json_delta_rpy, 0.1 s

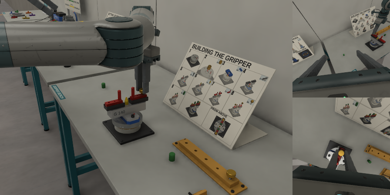R 669 -152 955, 0 0 -100, 27 -96 0, 23. L 481 332 1194, 71 -24 -66, -36 -93 -4, 128. Base. Camera 229 -941 1353, 45 78 -43, 87 -50 0

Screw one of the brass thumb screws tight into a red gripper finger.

{"right": {"rotation": {"roll": 0.0, "pitch": 0.0, "yaw": -12.0}, "grip": 0.00}}
